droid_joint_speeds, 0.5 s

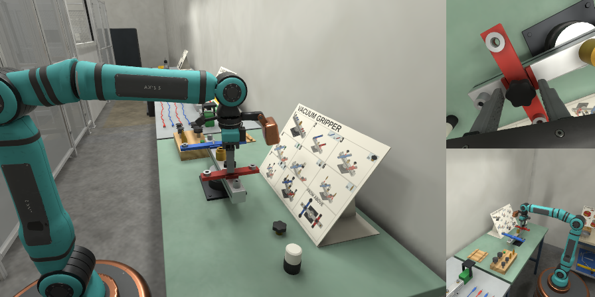R joints 30 -5 101 0 84 7, 534 -277 148, 0 0 -100, 60 80 0, 51. Camera 89 -813 513, 56 72 -41, 78 -62 -2

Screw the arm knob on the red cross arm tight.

[-0.01, 0.00, 0.00, -0.01, 0.00, -2.01, 0.54]
